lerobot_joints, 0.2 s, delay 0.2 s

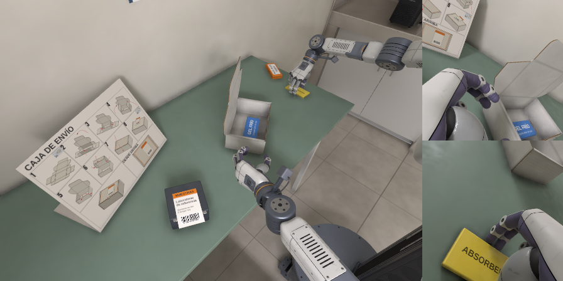R joints 56 24 -41 27 85 -82 -102, 632 -288 14, 0 1 -100, 1 100 1, 56, tips 15 7 125, 23 80 126, 6 76 125, -10 40 66, -22 39 59. L joints -40 57 9 119 145 -5 -17, 438 295 170, 41 -86 -31, -90 -43 0, 50, tips 15 -14 124, 24 -79 125, 7 -79 126, -10 -40 66, -21 -39 60. Torso joints 811. Base. Camera 185 711 764, 49 -45 -75, -68 -73 0
{"right_j1.pos": 56.3, "right_j2.pos": 23.8, "right_j3.pos": -41.1, "right_j4.pos": 26.6, "right_j5.pos": 85.0, "right_j6.pos": -82.1, "right_j7.pos": -102.3, "right_grip.pos": 58, "right_thumb_x.pos": 15.1, "right_thumb_y.pos": 7.1, "right_thumb_z.pos": 124.6, "right_index_x.pos": 23.3, "right_index_y.pos": 79.6, "right_index_z.pos": 125.6, "right_middle_x.pos": 6.1, "right_middle_y.pos": 76.1, "right_middle_z.pos": 125.3, "right_ring_x.pos": -9.8, "right_ring_y.pos": 40.4, "right_ring_z.pos": 65.8, "right_little_x.pos": -21.7, "right_little_y.pos": 39.3, "right_little_z.pos": 59.4, "left_j1.pos": -39.8, "left_j2.pos": 57.4, "left_j3.pos": 9.4, "left_j4.pos": 119.5, "left_j5.pos": 145.0, "left_j6.pos": -5.5, "left_j7.pos": -17.3, "left_grip.pos": 52, "left_thumb_x.pos": 15.4, "left_thumb_y.pos": -14.0, "left_thumb_z.pos": 124.4, "left_index_x.pos": 23.8, "left_index_y.pos": -79.3, "left_index_z.pos": 125.3, "left_middle_x.pos": 6.6, "left_middle_y.pos": -79.1, "left_middle_z.pos": 125.6, "left_ring_x.pos": -10.2, "left_ring_y.pos": -40.0, "left_ring_z.pos": 66.4, "left_little_x.pos": -21.3, "left_little_y.pos": -38.7, "left_little_z.pos": 59.9, "t1.pos": 810.6, "forward.pos": 0.0, "left.pos": 0.0, "turn_left.pos": 0.0}

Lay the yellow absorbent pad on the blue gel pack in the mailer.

{"right_j1.pos": 55.6, "right_j2.pos": 25.9, "right_j3.pos": -41.3, "right_j4.pos": 32.1, "right_j5.pos": 85.6, "right_j6.pos": -83.2, "right_j7.pos": -98.7, "right_grip.pos": 55, "right_thumb_x.pos": 15.1, "right_thumb_y.pos": 6.2, "right_thumb_z.pos": 124.6, "right_index_x.pos": 23.3, "right_index_y.pos": 72.7, "right_index_z.pos": 125.7, "right_middle_x.pos": 6.1, "right_middle_y.pos": 77.1, "right_middle_z.pos": 125.3, "right_ring_x.pos": -9.8, "right_ring_y.pos": 40.3, "right_ring_z.pos": 65.3, "right_little_x.pos": -21.5, "right_little_y.pos": 39.3, "right_little_z.pos": 59.5, "left_j1.pos": -40.0, "left_j2.pos": 57.4, "left_j3.pos": 9.5, "left_j4.pos": 119.6, "left_j5.pos": 145.0, "left_j6.pos": -5.4, "left_j7.pos": -17.3, "left_grip.pos": 52, "left_thumb_x.pos": 15.3, "left_thumb_y.pos": -14.2, "left_thumb_z.pos": 124.4, "left_index_x.pos": 23.8, "left_index_y.pos": -79.4, "left_index_z.pos": 125.3, "left_middle_x.pos": 6.6, "left_middle_y.pos": -79.0, "left_middle_z.pos": 125.6, "left_ring_x.pos": -10.3, "left_ring_y.pos": -40.2, "left_ring_z.pos": 65.8, "left_little_x.pos": -20.9, "left_little_y.pos": -38.6, "left_little_z.pos": 60.0, "t1.pos": 810.5, "forward.pos": -0.1, "left.pos": 0.0, "turn_left.pos": 0.0}
